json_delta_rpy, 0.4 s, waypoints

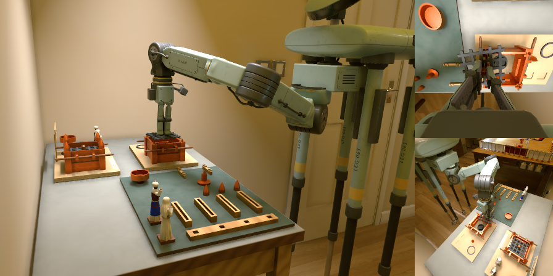R 685 -179 137, 0 0 -100, -4 -100 0, 9. Base. Camera 1008 834 383, -42 -87 -25, -90 43 3

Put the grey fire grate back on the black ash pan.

{"arm": {"position": {"x": -21.8, "y": -55.0, "z": -15.7}, "rotation": {"roll": -0.4, "pitch": 0.1, "yaw": 0.0}, "grip": 0.00}}
